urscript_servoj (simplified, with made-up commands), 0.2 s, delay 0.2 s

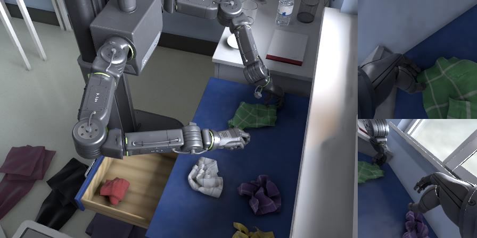R joints 69 81 -78 109 101 -19 -19, 546 -291 260, 39 27 -88, 73 50 47, 36, tips 13 15 104, 20 63 105, 5 64 105, -8 34 55, -18 33 50. L joints 84 13 -105 73 50 -70 91, 632 40 128, -1 0 -100, -95 -31 1, 29, tips 13 -19 104, 18 -61 105, 3 -60 105, -11 -61 102, -23 -63 92. Torso joints 564. Base. Camera 606 -992 1217, -23 60 -77, 95 32 -3
right: servoj([1.2037, 1.4101, -1.3567, 1.9088, 1.7675, -0.3300, -0.3326])
right: rq_move(142)
right: set_thumb([0.013, 0.015, 0.104])
right: set_index([0.020, 0.063, 0.105])
right: set_middle([0.005, 0.064, 0.105])
right: set_ring([-0.008, 0.034, 0.055])
right: set_little([-0.018, 0.033, 0.050])
left: servoj([1.4622, 0.2276, -1.8240, 1.2714, 0.8745, -1.2154, 1.5954])
left: rq_move(162)
left: set_thumb([0.013, -0.019, 0.104])
left: set_index([0.018, -0.061, 0.105])
left: set_middle([0.003, -0.060, 0.105])
left: set_ring([-0.011, -0.061, 0.102])
left: set_little([-0.023, -0.063, 0.092])
set_torso([0.564])
set_base([0.000, 0.000, 0.0000])

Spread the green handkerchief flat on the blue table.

right: servoj([1.2033, 1.4101, -1.3565, 1.9083, 1.7694, -0.3299, -0.3342])
right: set_index([0.020, 0.064, 0.105])
right: set_ring([-0.008, 0.034, 0.056])
left: servoj([1.4579, 0.2276, -1.8281, 1.2852, 0.8586, -1.2218, 1.6176])
left: rq_move(161)
left: set_ring([-0.011, -0.062, 0.102])
set_base([0.000, 0.000, -0.0002])
